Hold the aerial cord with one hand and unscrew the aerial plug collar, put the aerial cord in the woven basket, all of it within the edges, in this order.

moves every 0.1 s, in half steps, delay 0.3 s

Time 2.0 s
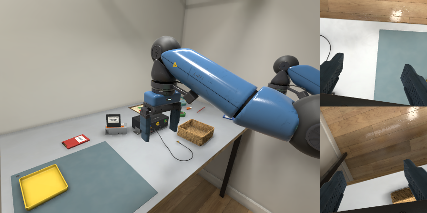C521 R617572396500600500420500440094e671539343 L501566347500600500420500440094e560529298

hold
B501502501
B505507503
B511515505
B516522508
B521528511
B525534513
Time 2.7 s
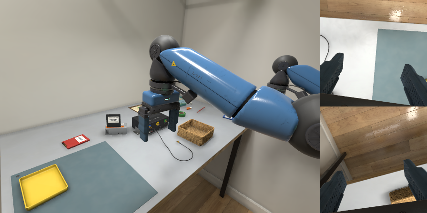C521 R613572396499600500420499440094e667539343 L498566346499600500420500439094e556529297

B528539515
B530542517
B532545518
B533546518
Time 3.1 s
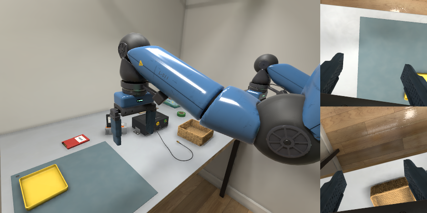C521 R589572394500600500423500436094e646539344 L476566340500600500423500436094e538529293

B533546517
B532546517
B531544517
B529540516
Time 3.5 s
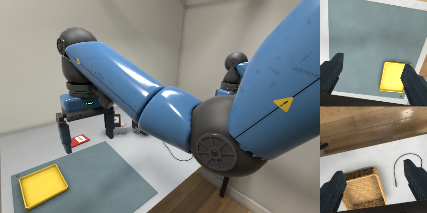C521 R558572390500600500426500432094e618539343 L449566329500600500427500432094e513529286

B526535514
B521530512
B517524509
B513517506
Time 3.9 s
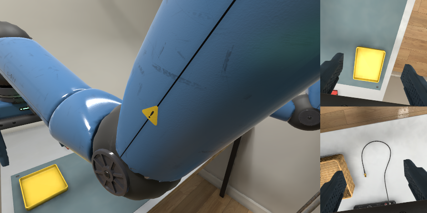C521 R531572384500600500430500429094e593539340 L424567318500600500430500429094e491529279

B508510504
hold
hold
hold
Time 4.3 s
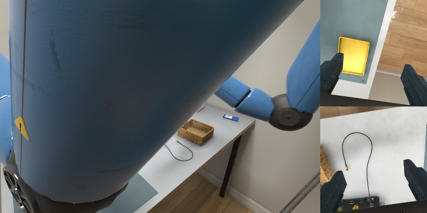C521 R519572381500600500431500427094e582539339 L413567313500600500431500427094e481529275

hold
hold
hold
R496502514498502506500 L531506529506500502500
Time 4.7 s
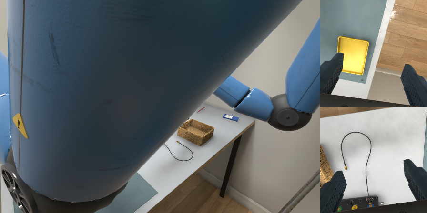C521 R520572382499600500431500427094e582539339 L414566314500600500431500427094e481529275

R495502530496502512500 L568510558514498504500
R499502536494502514500 L584512567516498505500
R499502536493504516500 L584512567516500505500
R495504534493504516500 L580512567516500505500
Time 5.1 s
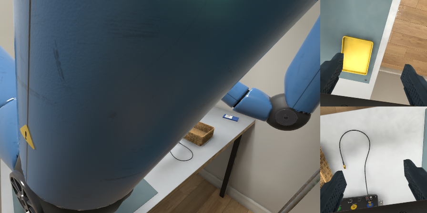C521 R518573385495600498431496428094e582539340 L421568320498600505432503427094e486531275

R491504534496502514500 L578514565516498503500
R491502534496502514500 L576514565516498503500
R493502534494504514500 L578514567518498505500
R495502534494504514500 L580512567518500505500
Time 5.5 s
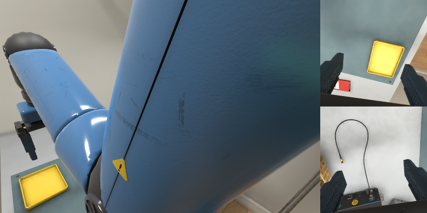C521 R517573393484598494430484430094e581539343 L439570335495599516432509427094e498535273

R497504534496504514500 L580510565516500505500
R495502534496502514500 L580510567516498505500
R493502534494502514500 L580512567518498503500
R493502534494504514500 L578512565518500503500
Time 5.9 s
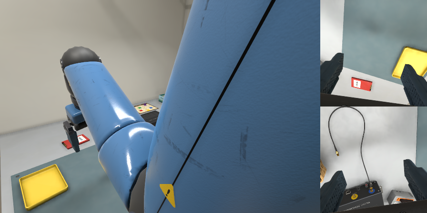C521 R516574400473596490431474433094e581538346 L456573349491596528433515428094e507538270

R493502534496504514500 L576512565516500505500
R493502536495504516500 L578512565516500505500
R495502534494504514500 L580512567516500505500
R495502534496502514500 L578512567516498505500
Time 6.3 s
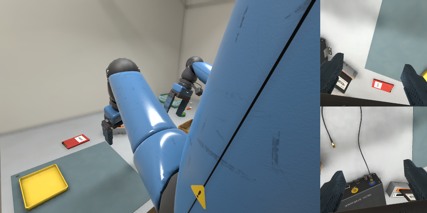C521 R514575408463592486433463436094e580537351 L474576364488591540433522429094e512538269

R495502536496502514500 L578510567518498505500
R495502536494504514500 L578510567518500503500
R495500534494504514500 L578510567516500503500
R495500534496504514500 L578510567516500505500
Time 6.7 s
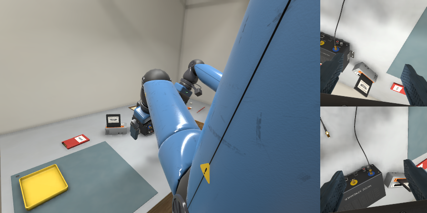C521 R513575416453586483436453439094e579535356 L492579379484585550433528431094e516538271

R495502532496504514500 L574510560516500505500
R497500520 L545506537510500502500
R500498506500500502500 L514500512
hold
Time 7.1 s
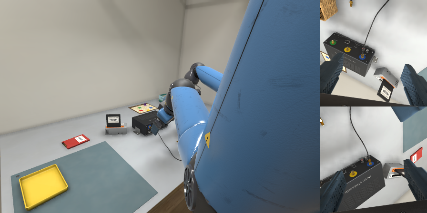C521 R512576423443580481440444443094e579534362 L509581393481578560432534435094e519537278

hold
L498500498
hold
hold
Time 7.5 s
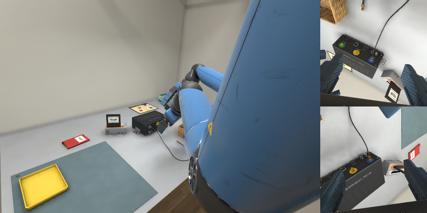C521 R512576424442579480441443443094e579533363 L511581394481577561432535435094e520536279

Re500508500 L500498500e500508500
Re500516502 Le500516500
Re500522502 Le500524502
Re498528504 Le500528502
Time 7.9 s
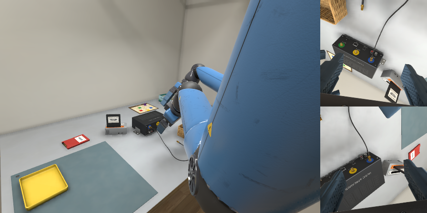C521 R512576424442579481441443443094e579534363 L511581394481577561432535435094e520537279

R498496500e498532504 Le500534504
Re498534506 Le500536504
R500498500e498536506 Le500536506
Re498536508 Le500536506
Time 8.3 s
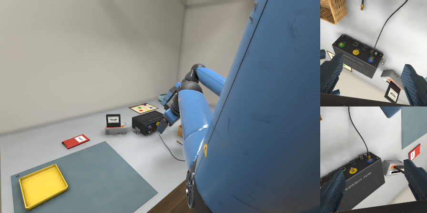C521 R512576424442579481440443443094e578540363 L511581394481577561432535435094e520543279

R500500500e498534508 Le500534506
Re498528508 Le500530506
Re498524506 L500500500e500524506
Re498518504 Le500518506
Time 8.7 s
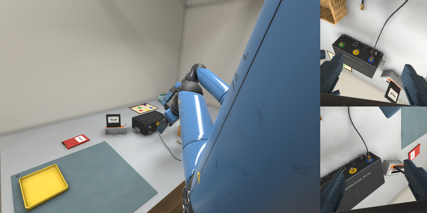C521 R512576424442579481440443443094e578548365 L511581394481577561432534435094e520551280

hold
hold
hold
hold
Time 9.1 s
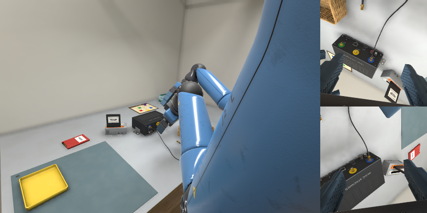C521 R512576424442579481441443443094e577552366 L511581394481577561432535435094e520555281

R490520500494498504460 L495524520512492508460
R480540499488496506460 L491546540523486517460
R476546501486494508460 L490552546529486521460
R476544501486494508500 L490550546529486521460
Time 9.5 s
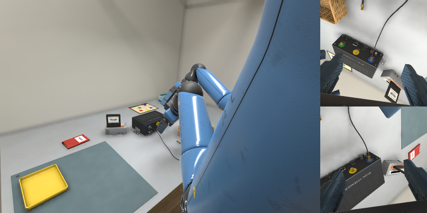C521 R511577424442578479442441444094e577551366 L510583396478574563433535435094e520555281

R478544501486496508460 L488556546527488519460
R478542501486496508460 L487558544525490517465
R480538501488496506468 L487554536520492511500
R482532499490498504500 L489546528512496506500
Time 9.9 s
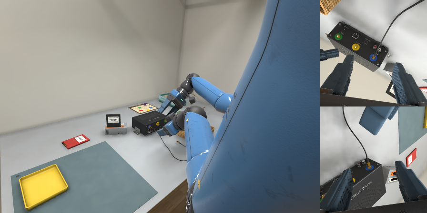C521 R505588424439572467448432449054e575549371 L508595406460555573434538435048e522554284

R484528499492498504500 L487536520
R488522500494498504500 L490528512
R494512500496498502500 L494516506
hold
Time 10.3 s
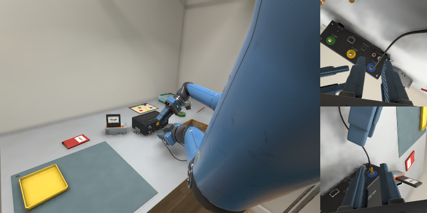C521 R501595424437566460452426454022e572545376 L505606413454546576434541437028e523550294

hold
hold
hold
hold
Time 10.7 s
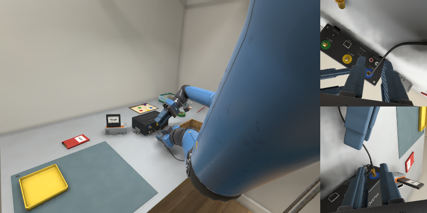C521 R500597424437565458453424455022e571544378 L504608414455546577434541437028e523549296

R486516496498500504497 L500500500500500500472
R474530489494500506500
R474528489494500506500
R480520493
R484518491
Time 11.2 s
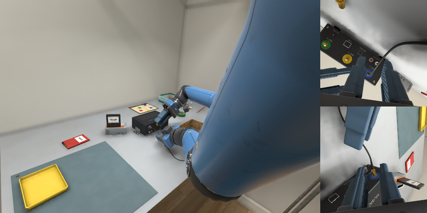C521 R498600423435563457454423456022e569542380 L504608414455546577434541437028e523549296

R484512491 L500498498
R490506494
R498502498
L500500500
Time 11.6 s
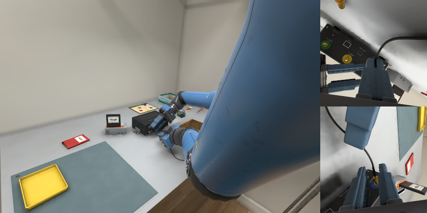C521 R494604422434561456456421457019e567540381 L504608414455546577434541437001e523549296

hold
hold
hold
R500500498500500500481
hold
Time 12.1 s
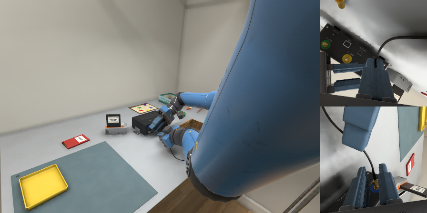C521 R493605421434561456456421457019e567540381 L504608414455546577434541437001e523549296

R500498500
hold
hold
hold
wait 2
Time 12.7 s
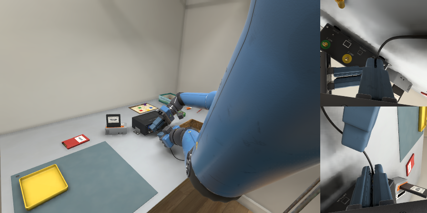C521 R493605421434561456456421457007e567540381 L504608414455546577434541437001e523549296

R500500502506500494500
R502502502512500488500
R502502502519502483500
R502502502523502475500
R502502504531500467500
R502502504537500463500
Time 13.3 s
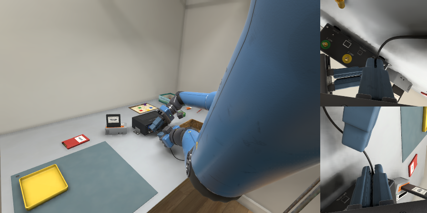C521 R493605421438567459451427453007e567543377 L504608414455546577434541437001e523549296

R502502504539500461500
R504502504539500459500
R504502504539500459500
R504502504537500461500
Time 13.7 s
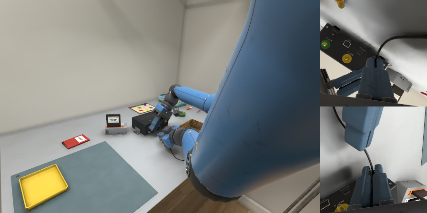C521 R493605421459589480435456438007e564547368 L504608413455546577434541437001e523549296

R504502504537500461500
R504500506537500459500
R504500506537498459500
R504500506539498461500
